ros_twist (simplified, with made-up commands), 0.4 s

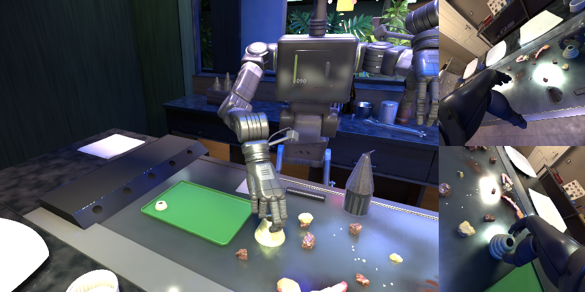R 679 -75 870, 0 0 -100, 87 49 0, 47, tips 15 16 124, 24 77 125, 6 78 125, -10 41 64, -21 39 59. L 504 223 1099, 0 0 -100, -100 0 0, 96, tips 15 12 123, 21 -106 124, 4 -106 125, -13 -107 122, -28 -104 102. Base. Camera 1230 -24 1296, -88 -28 -40, -29 96 -3

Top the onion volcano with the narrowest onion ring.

right_twist: {linear: {x: -0.004, y: -0.021, z: 0.052}, angular: {x: 0.00, y: 0.00, z: 0.00}}
right_gripper: {position: 0.047}
right_thumb: {thumb_x: 0.000, thumb_y: 0.000, thumb_z: 0.000}
right_index: {index_x: 0.000, index_y: 0.000, index_z: 0.000}
right_middle: {middle_x: 0.000, middle_y: 0.000, middle_z: 0.000}
right_ring: {ring_x: 0.000, ring_y: -0.002, ring_z: 0.002}
right_little: {little_x: 0.000, little_y: 0.000, little_z: 0.000}
left_twist: {linear: {x: 0.000, y: 0.000, z: 0.000}, angular: {x: 0.00, y: 0.00, z: 0.00}}
left_gripper: {position: 0.096}
left_thumb: {thumb_x: 0.000, thumb_y: 0.000, thumb_z: 0.000}
left_index: {index_x: 0.000, index_y: 0.000, index_z: 0.000}
left_middle: {middle_x: 0.000, middle_y: 0.000, middle_z: 0.000}
left_ring: {ring_x: 0.000, ring_y: 0.000, ring_z: 0.000}
left_little: {little_x: 0.000, little_y: 0.000, little_z: 0.000}
cmd_vel: {linear: {x: 0.000, y: 0.000}, angular: {z: 0.000}}
